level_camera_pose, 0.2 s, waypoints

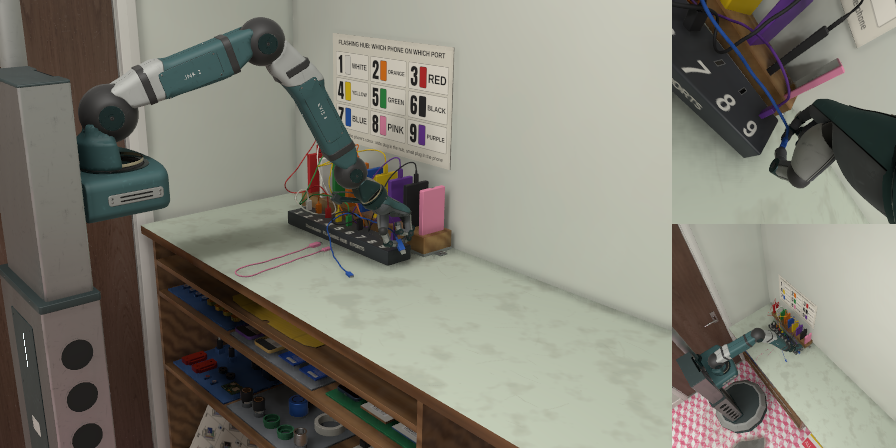R 146 681 1860, 19 97 -16, 79 -5 61, 5, tips 17 33 107, 19 59 108, 6 45 63. Base. Camera 732, 0 32 95, 100 1 0
R537670715519597484579495561005t500500500i500500500m500500500 B500500500

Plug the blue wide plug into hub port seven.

R536669715518597484579495561000t501506497i501493496
